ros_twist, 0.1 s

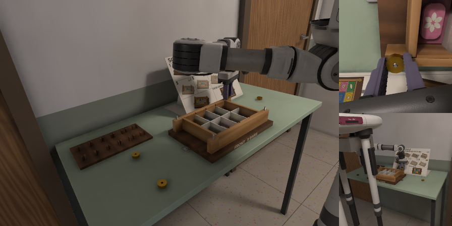R 630 -106 84, 0 0 -100, -21 98 0, 25. Base. Camera 77 634 445, 73 -53 -44, -61 -79 -7

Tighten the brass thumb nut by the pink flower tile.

twist: {linear: {x: -0.003, y: 0.000, z: 0.000}, angular: {x: 0.01, y: 0.00, z: -0.04}}
gripper: {position: 0.038}
cmd_vel: {linear: {x: 0.000, y: 0.000}, angular: {z: 0.00}}
